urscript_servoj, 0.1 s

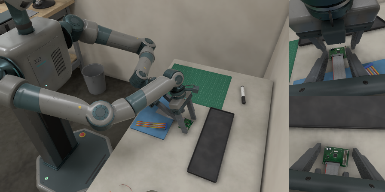R joints 73 -10 -70 57 -137 90 67, 756 136 16, 37 -5 -93, -13 -99 0, 88. L joints 55 40 -72 122 7 -75 -108, 700 149 45, 87 -11 -49, -12 -99 0, 49. Torso joints 668. Camera 905 -587 872, -34 65 -68, 90 43 -4
servoj([1.2743, -0.1774, -1.2267, 0.9871, -2.3973, 1.5767, 1.1763]) # right
rq_move(80) # right
servoj([0.9546, 0.7043, -1.2633, 2.1235, 0.1189, -1.3118, -1.8833]) # left
rq_move(157) # left
set_torso([0.668])

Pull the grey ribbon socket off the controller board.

servoj([1.2731, -0.1792, -1.2281, 0.9791, -2.3978, 1.5719, 1.1727]) # right
servoj([0.9549, 0.7046, -1.2631, 2.1214, 0.1193, -1.3095, -1.8836]) # left
